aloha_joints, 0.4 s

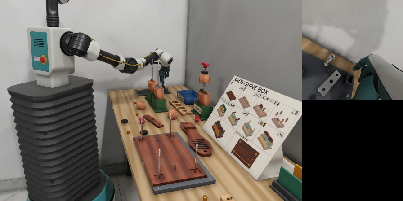R joints 63 13 44 35 -77 -48, 697 -287 68, 1 1 -100, 79 62 1, 48, tips 15 4 122, 15 91 126, 7 43 74, -10 40 66, -21 39 59. Torso joints 274. Base. Camera -837 -1165 536, 80 51 -33, 53 -84 -1
[1.104, 0.223, 0.773, 0.603, -1.336, -0.834, 0.50, 0.015, 0.004, 0.122, 0.015, 0.091, 0.126, 0.007, 0.043, 0.074, -0.010, 0.040, 0.066, -0.021, 0.039, 0.059, 0.274, 0.000, 0.000, 0.000]

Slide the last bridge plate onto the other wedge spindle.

[1.104, 0.223, 0.773, 0.603, -1.335, -0.834, 0.26, 0.017, 0.022, 0.106, 0.016, 0.077, 0.107, 0.007, 0.043, 0.074, -0.010, 0.040, 0.066, -0.021, 0.039, 0.060, 0.274, 0.000, 0.000, 0.000]
